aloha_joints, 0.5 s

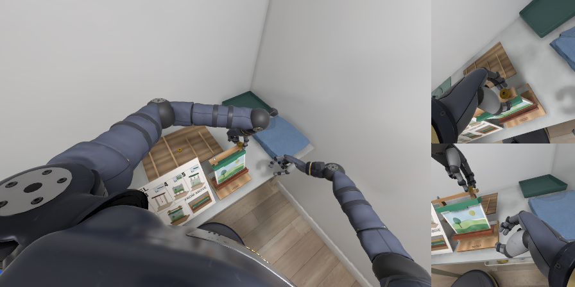R joints 28 33 -39 69 104 -60 -24, 498 -124 944, -44 62 -65, 82 58 0, 25, tips 16 27 124, 23 68 126, 7 67 125, -10 40 66, -22 39 60. L joints 68 19 -85 93 50 -104 128, 516 66 1039, -12 -18 -98, -53 -82 22, 35, tips 15 -22 125, 24 -72 125, 6 -72 125, -10 -40 66, -22 -39 59. Torso joints 886. Base. Head 22 55. Camera 117 27 1586, 53 22 -82, 38 -93 0
[1.184, 0.334, -1.488, 1.625, 0.877, -1.821, 2.241, 0.36, 0.015, -0.022, 0.125, 0.024, -0.072, 0.125, 0.006, -0.072, 0.125, -0.010, -0.040, 0.066, -0.022, -0.039, 0.059, 0.484, 0.571, -0.689, 1.199, 1.819, -1.051, -0.418, 0.26, 0.016, 0.027, 0.124, 0.023, 0.068, 0.126, 0.007, 0.067, 0.125, -0.010, 0.040, 0.066, -0.022, 0.039, 0.060, 0.886, 0.000, 0.000, 0.000, 0.384, 0.959]

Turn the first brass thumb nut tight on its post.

[1.262, 0.258, -1.560, 1.480, 1.073, -1.875, 2.489, 0.34, 0.015, -0.022, 0.125, 0.024, -0.071, 0.125, 0.006, -0.072, 0.125, -0.009, -0.040, 0.065, -0.021, -0.039, 0.059, 0.483, 0.572, -0.689, 1.203, 1.818, -1.049, -0.415, 0.26, 0.016, 0.027, 0.124, 0.023, 0.068, 0.126, 0.007, 0.067, 0.125, -0.010, 0.040, 0.066, -0.021, 0.039, 0.060, 0.885, 0.000, 0.000, 0.000, 0.382, 0.960]
